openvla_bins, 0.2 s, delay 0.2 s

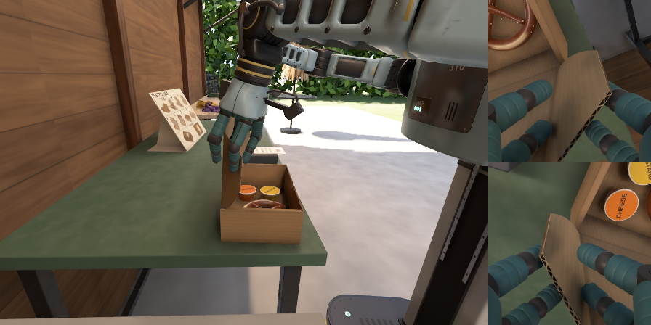R -4 -115 702, -26 93 26, 34 34 -88, 16, tips 19 -19 131, 19 13 130, -19 17 131, -19 -13 130. L -22 -12 424, -25 86 43, -42 31 -85, 29, tips 19 24 133, 19 -21 131, -19 -22 132, -19 21 131. Base. Camera 1122, 1 -94 -35

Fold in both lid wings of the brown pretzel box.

134 132 123 126 145 147 45 128 128 128 128 128 128 128 129 128 128 127 129 134 128 133 132 104 130 32 128 127 127 128 128 128 128 129 127 128 128 128 128 128 128
